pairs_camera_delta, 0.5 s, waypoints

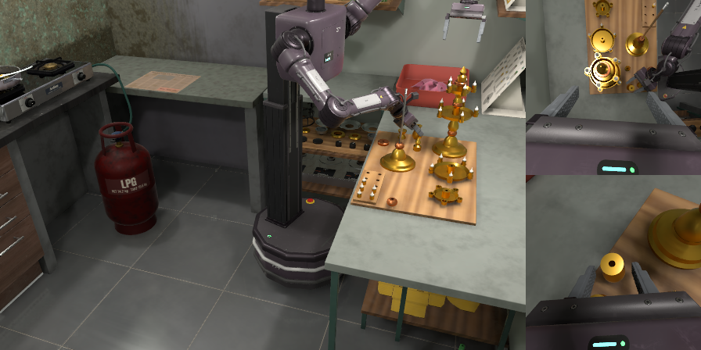R 654 -192 2081, 67 52 53, 28 48 -83, 58. L 745 -514 1828, -13 97 21, -89 -21 41, 110. Base. Camera 1763, -4 -86 -51

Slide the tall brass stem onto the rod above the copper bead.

R: position x=+9 y=+17 z=+12 rotation rx=+0.3 ry=+0.6 rz=-0.4 grip=-40 | L: position x=+0 y=+0 z=+0 rotation rx=+0.1 ry=+0.0 rz=+0.0
